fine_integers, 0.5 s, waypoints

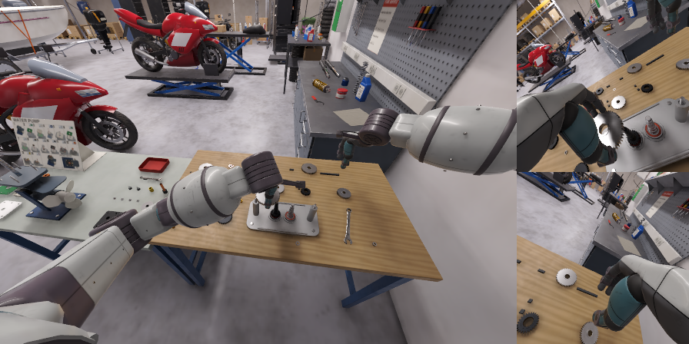R 767 -284 189, 0 -1 -100, 99 -16 0, 44, tips 21 26 153, 34 90 155, 9 90 154. L 567 25 160, 0 0 -100, -100 -7 0, 79, tips 22 -8 153, 34 -107 154, 9 -107 154. Base. Camera 158 10 669, 71 9 -70, 12 -99 0
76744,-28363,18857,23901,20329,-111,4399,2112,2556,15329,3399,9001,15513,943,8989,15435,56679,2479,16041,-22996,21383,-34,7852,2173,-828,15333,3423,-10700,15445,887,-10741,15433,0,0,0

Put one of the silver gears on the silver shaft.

78241,-30457,17957,23935,20192,-18,4388,2091,2536,15329,3397,9006,15511,945,8985,15439,56791,-7033,14562,-22389,22130,-112,6373,2358,-4065,15012,3239,-8970,15348,884,-9232,15222,-8,-6,1
